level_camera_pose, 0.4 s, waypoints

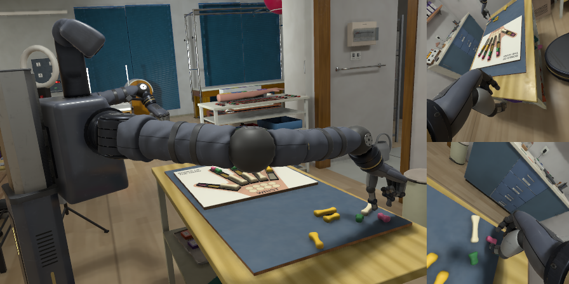R 425 407 861, 0 100 0, 94 0 33, 19, tips 15 23 124, 15 71 126, 6 43 74, -10 40 66, -22 39 59. L -278 300 1583, 0 100 0, -79 0 61, 20, tips 15 -23 125, 15 -71 126, 7 -44 74, -10 -41 66, -21 -39 60. Base. Camera 463, -2 23 97, 100 8 0
R606602465500600500594500533019t500500500i500500500m500500500r500500500l500500500 L431575646500600500421500561020t500500500i500500500m500500500r500500500l500500500 B500500500

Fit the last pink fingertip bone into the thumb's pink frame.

R607604464500600500594500533019i500499500l500501500 Li499499500
